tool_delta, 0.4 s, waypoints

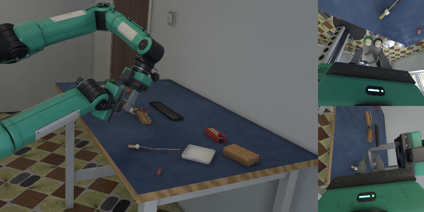R -102 357 1067, 29 41 86, 37 -88 30, 26. L -93 350 1070, -39 87 -31, 64 1 -77, 51. Camera 511, 3 31 95, 100 -9 0

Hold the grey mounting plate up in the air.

R500500500500500500474 L500500500500500500490
